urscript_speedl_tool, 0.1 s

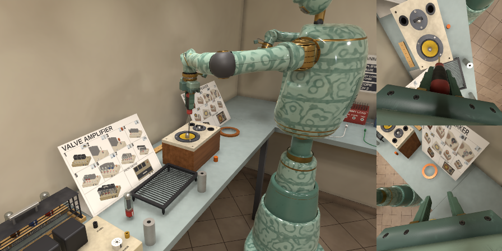R 447 341 1750, -41 89 -18, -39 1 92, 40. L 7 408 1177, -1 100 0, 44 1 -90, 29. Base. Camera 735, 0 40 92, 100 0 0

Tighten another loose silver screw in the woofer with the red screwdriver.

speedl(in_tool([0.000, 0.000, 0.000, 0.00, 0.00, 0.00]), a=5) # right
rq_move(163) # right
speedl(in_tool([0.007, 0.008, 0.078, 0.00, -0.02, -0.29]), a=5) # left
rq_move(254) # left
set_base([0.000, 0.000, 0.00])
